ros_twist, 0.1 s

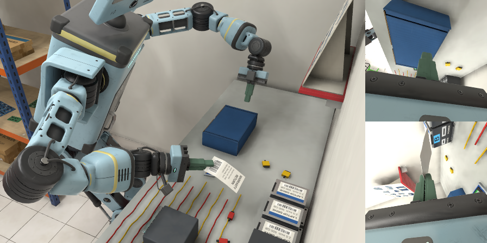R 454 -311 152, 95 26 -15, -17 5 -99, 0. L 580 115 140, -14 -39 -91, 94 -33 -1, 0. Base. Camera 477 -1034 806, -11 82 -57, 99 14 -1

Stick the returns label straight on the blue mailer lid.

right_twist: {linear: {x: 0.081, y: 0.209, z: -0.001}, angular: {x: 0.00, y: 0.00, z: 0.00}}
right_gripper: {position: 0.000}
left_twist: {linear: {x: 0.000, y: 0.000, z: 0.000}, angular: {x: 0.00, y: 0.00, z: 0.00}}
left_gripper: {position: 0.001}
cmd_vel: {linear: {x: 0.000, y: 0.000}, angular: {z: 0.00}}
